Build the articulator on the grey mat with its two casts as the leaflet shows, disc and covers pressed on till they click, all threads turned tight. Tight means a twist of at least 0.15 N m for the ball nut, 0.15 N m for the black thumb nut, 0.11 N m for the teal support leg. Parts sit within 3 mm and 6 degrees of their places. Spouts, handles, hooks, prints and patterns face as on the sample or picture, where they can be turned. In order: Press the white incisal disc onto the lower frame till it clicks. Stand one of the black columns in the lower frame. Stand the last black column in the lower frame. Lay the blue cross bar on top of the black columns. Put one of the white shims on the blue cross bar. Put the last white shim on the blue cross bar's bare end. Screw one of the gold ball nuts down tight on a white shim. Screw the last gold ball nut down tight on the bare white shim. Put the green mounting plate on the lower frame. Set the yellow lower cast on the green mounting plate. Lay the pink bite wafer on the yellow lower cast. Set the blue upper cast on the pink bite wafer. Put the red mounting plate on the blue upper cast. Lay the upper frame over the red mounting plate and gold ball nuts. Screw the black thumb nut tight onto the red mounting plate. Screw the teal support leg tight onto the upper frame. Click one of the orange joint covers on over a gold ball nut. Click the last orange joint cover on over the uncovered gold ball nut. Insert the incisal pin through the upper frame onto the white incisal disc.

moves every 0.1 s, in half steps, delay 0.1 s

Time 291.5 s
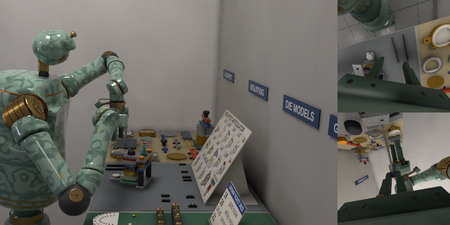C511 R455584628505522597400500505013e437621524 L452610658500600500543500590050e436532725

hold
hold
R500502500
R500506504502498502500
R502508506
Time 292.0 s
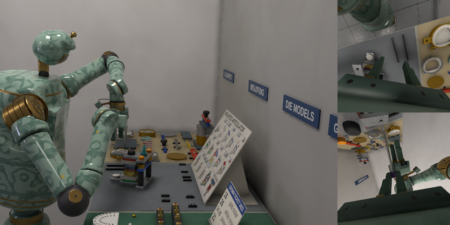C511 R455585628505522597400500505013e436622524 L452610658500600500543500590050e436532725

R502508504
R500508502502500500500
R500510500
R500510500
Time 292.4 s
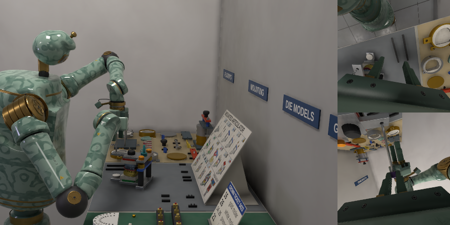C511 R456587629504520598400499504013e434623525 L452610658500600500543500590050e436532725

R498508500
R498508500
R498508500
R498508500
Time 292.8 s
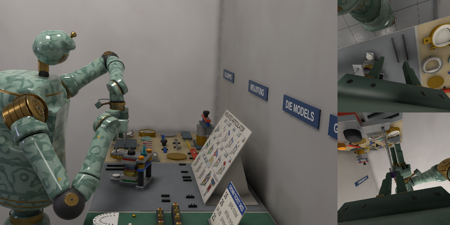C511 R456589629504520598400499504013e433624524 L452610658500600500543500590050e436532725

R500506500
R500502500
hold
hold
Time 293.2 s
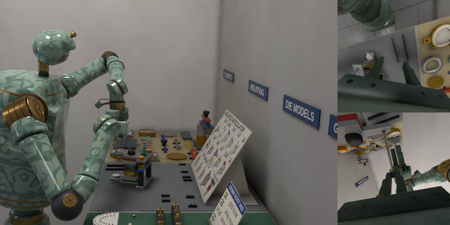C511 R456590629504520598400499504013e432625524 L452610658500600500543500590050e436532725

R498516500
R498536500
R500552500
R500558500
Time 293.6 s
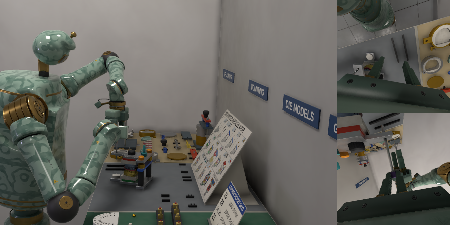C511 R455596629504520598400499504013e429626523 L452610658500600500543500590050e436532725

R498560500
R498556498
R500540498
R500524500498500500510
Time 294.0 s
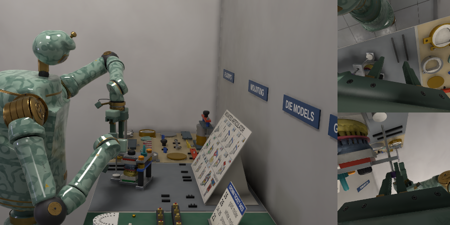C511 R455608629504520598400499504013e420630521 L452610658500600500543500590050e436532725

R500510500498500500509
hold
hold
R498500500
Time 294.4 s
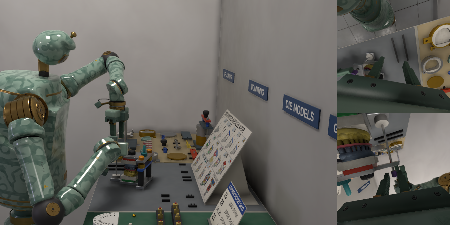C511 R455610629504521598400499504022e419630520 L452610658500600500543500590050e436532725

hold
hold
hold
R500482500 L498492514
R498462500 L497482530
